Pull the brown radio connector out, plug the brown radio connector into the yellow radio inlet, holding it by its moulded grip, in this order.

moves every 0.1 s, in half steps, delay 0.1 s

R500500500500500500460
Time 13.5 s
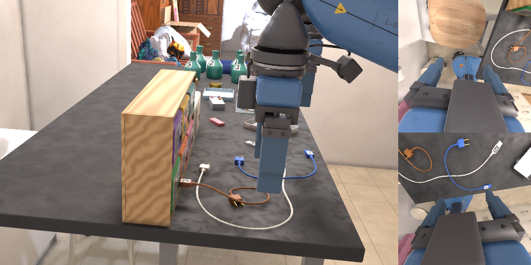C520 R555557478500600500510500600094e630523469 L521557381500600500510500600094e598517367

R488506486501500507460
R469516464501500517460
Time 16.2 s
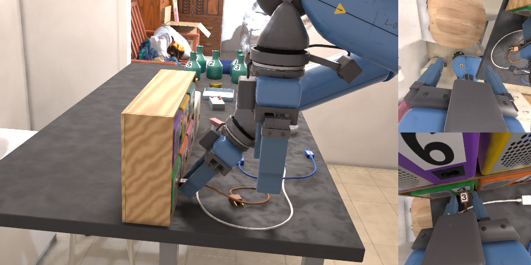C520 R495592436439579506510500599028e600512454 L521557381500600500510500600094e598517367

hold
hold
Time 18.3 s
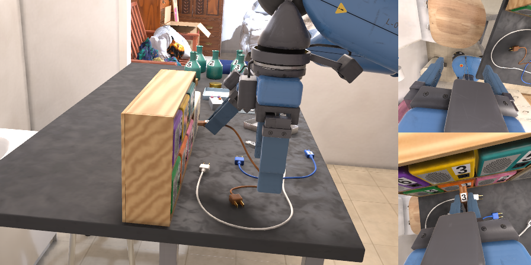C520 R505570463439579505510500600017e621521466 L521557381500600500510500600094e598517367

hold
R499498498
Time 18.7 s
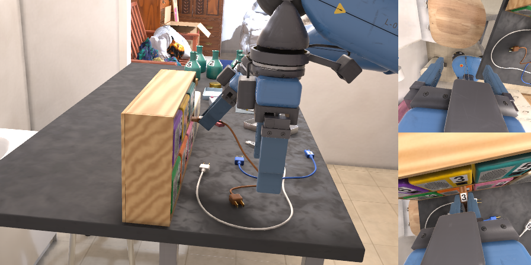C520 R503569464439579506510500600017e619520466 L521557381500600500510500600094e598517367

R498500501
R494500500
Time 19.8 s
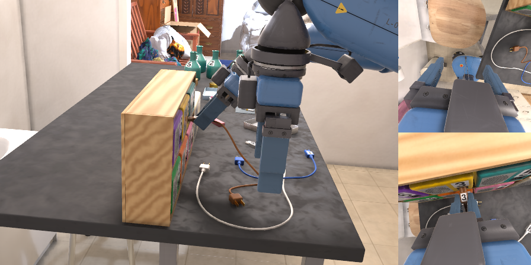C520 R500569465439579506510500600017e616520466 L522557381500600500510500600094e598517367

R471500503
R470500505
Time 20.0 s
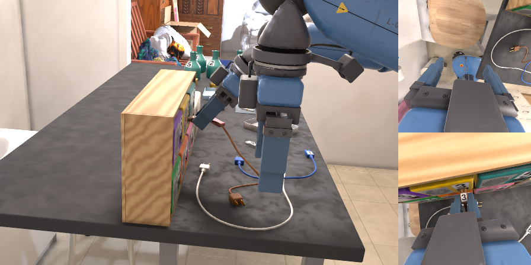C520 R499569465439579506510500600017e614519466 L522557381500600500510500600094e598517367

R469500503
R470500505
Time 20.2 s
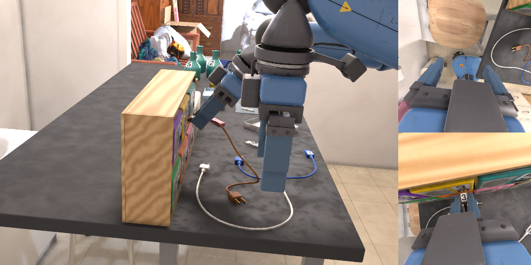C520 R499569465440580505510500600017e613519466 L523556381500600500510500600094e598517367

R481500503
R487500503
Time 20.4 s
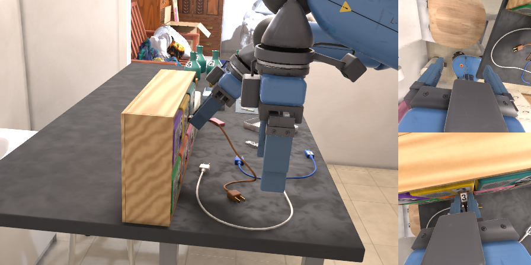C520 R498569465440580506510500600017e612518466 L522557381500600500510500600094e598517367

R496500501
R503500500
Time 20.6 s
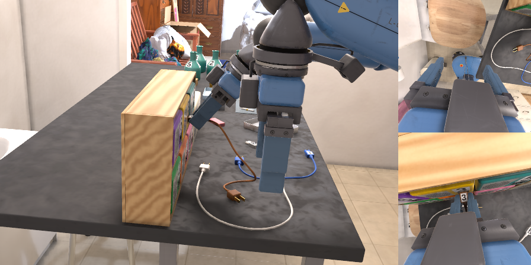C520 R498569465440580506510500600017e612519466 L522557381500600500510500600094e598517367

R506500500
hold
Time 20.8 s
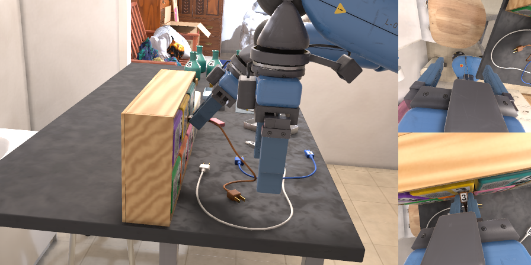C520 R498569465439579506510500600017e613519466 L521557381500600500510500600094e598517367

hold
R503500500500500500540
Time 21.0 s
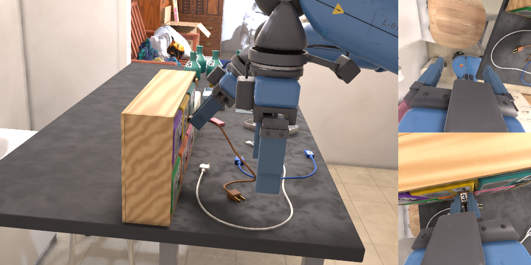C520 R498569465439579506510500600017e614519466 L521557381500600500510500600094e598517367

R500500500500500500540
R500500500500500500540
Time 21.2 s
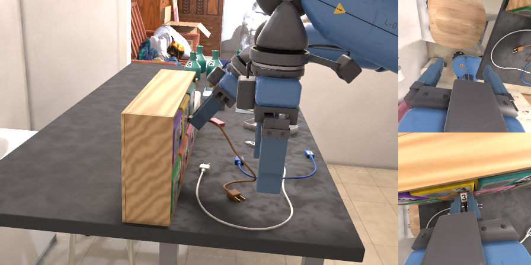C520 R498569465439579506510500600017e614519466 L521557381500600500510500600094e598517367

R500500500500500500540
R500498500500500500539
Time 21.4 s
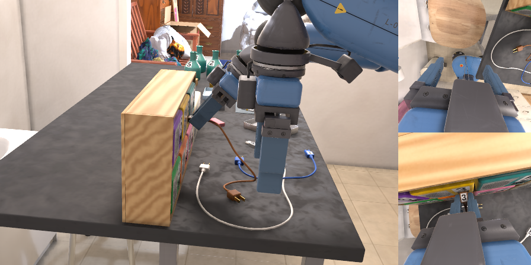C520 R498569465439579506510500600028e614519466 L521557381500600500510500600094e598517367

hold
R503500500
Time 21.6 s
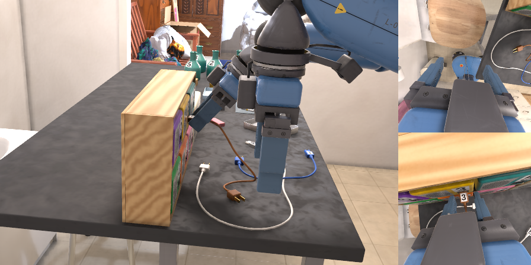C520 R498569465439579506510500600050e614519466 L521557381500600500510500600094e598517367

R507498499
R524484498
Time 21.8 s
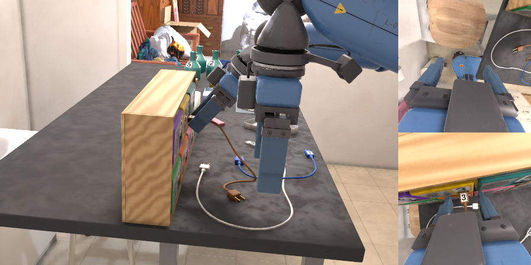C520 R498569465439579506510500600060e614519466 L521557381500600500510500600094e598517367

R541468496
R559456495
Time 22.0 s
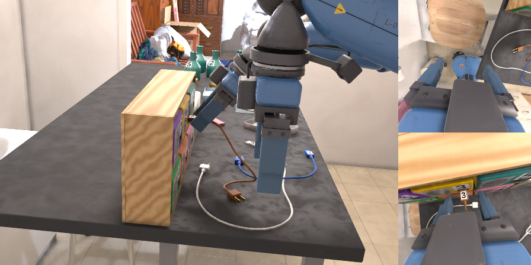C520 R500568465439579506510500600060e616520466 L521557381500600500510500600094e598517367

R567450492
R560454493
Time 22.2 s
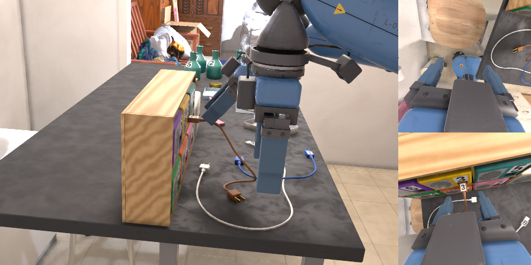C520 R507563464439579506510500600060e622521466 L521557381500600500510500600094e598517367

R544466496
R523482499
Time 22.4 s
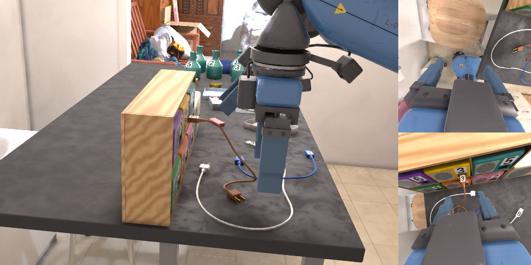C520 R514558463439579506510500600060e629523466 L522557381500600500510500600094e598517367

hold
hold
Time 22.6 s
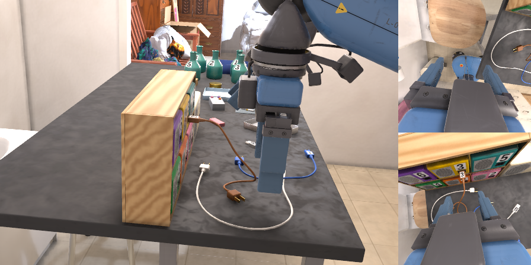C520 R517555463439579506510500600060e631523467 L522557381500600500510500600094e598517367

hold
hold
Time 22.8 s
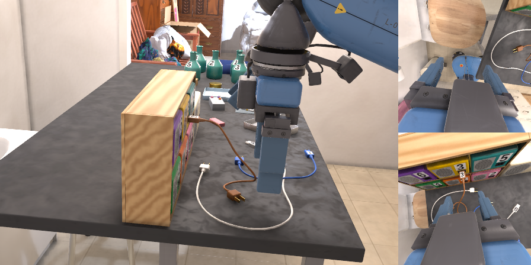C520 R517556463439579506510500600060e631523467 L521557381500600500510500600094e598517367

hold
hold
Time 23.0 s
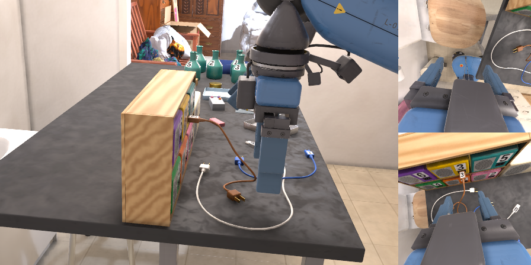C520 R516556463439579506510500600060e631523467 L521557381500600500510500600094e598517367

hold
hold
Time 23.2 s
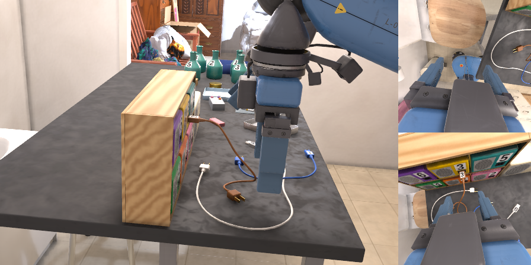C520 R517555463439579506510500600060e631523467 L521557381500600500510500600094e598517367

hold
hold
hold
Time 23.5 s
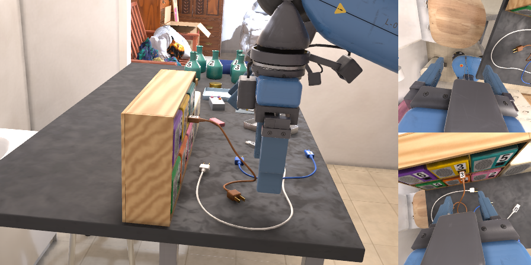C520 R517556463439579506510500600060e631523467 L521557381500600500510500600094e598517367

hold
hold
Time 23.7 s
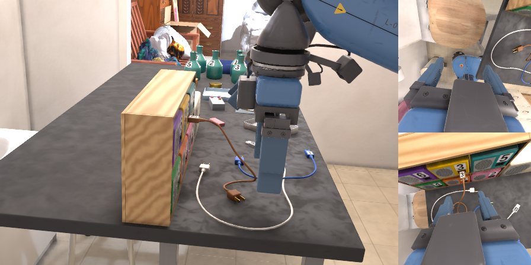C520 R517556463439579506510500600060e631523467 L521557381500600500510500600094e598517367

hold
hold
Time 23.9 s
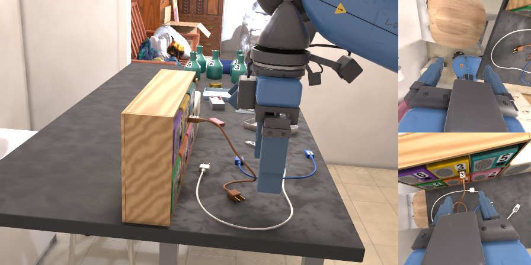C520 R517555463439579506510500600060e631523467 L521557381500600500510500600094e598517367

hold
hold
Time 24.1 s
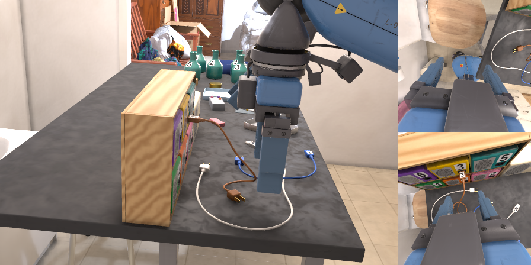C520 R517555463439579506510500600060e631523467 L521557381500600500510500600094e598517367

done
